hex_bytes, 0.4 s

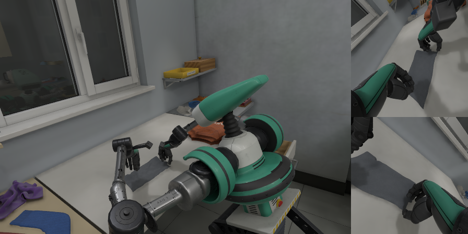R -107 615 1001, -4 100 5, -68 -6 73, 34, tips 14 22 124, 21 71 125, 4 71 125, -12 72 121, -27 73 109. L -237 562 868, -1 100 6, 6 6 -100, 0, tips 16 -43 122, 21 -54 125, 4 -55 125, -13 -53 122, -28 -54 110. Base. Camera 1442, -3 35 94, 100 9 0

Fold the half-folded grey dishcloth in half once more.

8187EE8B08287F188AA4F800800800800800800800800800800800800800800800800800800800800800FFF8117567C57F58687DB8008337E5800800800800800800800800800
